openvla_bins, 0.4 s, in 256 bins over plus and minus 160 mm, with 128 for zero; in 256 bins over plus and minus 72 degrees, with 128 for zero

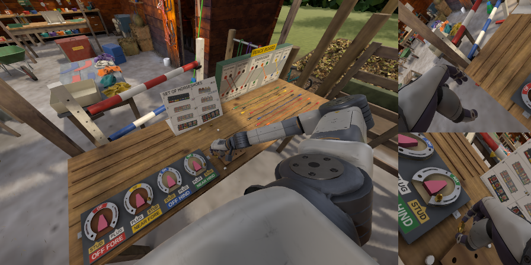R 98 134 769, 0 67 75, -85 -39 35, 16, tips 15 25 124, 15 67 125, 7 45 64, -10 42 57, -22 41 52. L -599 177 347, 0 66 75, 23 73 -64, 67, tips 15 -6 124, 24 -87 126, 6 -88 125, -10 -41 66, -22 -39 60. Base. Camera 1574, 0 -67 -75

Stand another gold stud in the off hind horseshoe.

124 117 136 128 116 115 2 128 128 128 128 128 128 128 128 128 128 128 128 128 128 128 128 128 128 128 128 128 177 128 128 128 128 128 128 128 128 128 128 128 128 128 128 128 128 128 128
